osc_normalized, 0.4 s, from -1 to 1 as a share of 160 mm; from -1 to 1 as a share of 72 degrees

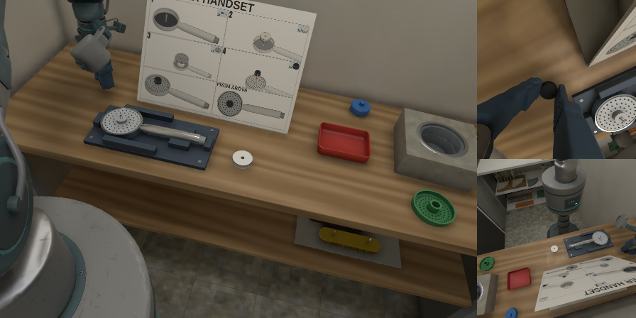R 650 60 46, -6 -4 -100, -82 -56 7, 27. Base. Camera -133 -234 642, 67 -7 -74, -1 -100 9

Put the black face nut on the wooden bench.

[0.008, 0.001, -0.178, -0.001, 0.000, -0.005, 0.60, 0.000, 0.000, 0.000]
